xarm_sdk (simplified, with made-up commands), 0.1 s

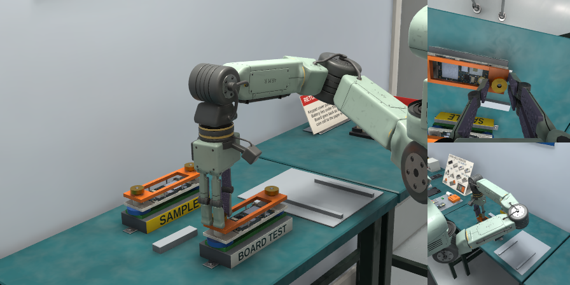R 553 218 100, 0 0 -100, -24 97 0, 37. Base. Camera -220 976 616, 68 -66 -33, -71 -71 -4
arm.set_servo_cartesian([552.6, 217.8, 100.2, 179.8, -0.1, -166.0])
arm.set_gripper_position(264)
base.move(0.0, 0.0, 0.0)

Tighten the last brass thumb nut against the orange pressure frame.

arm.set_servo_cartesian([553.1, 218.7, 100.4, 179.8, 0.0, -136.0])
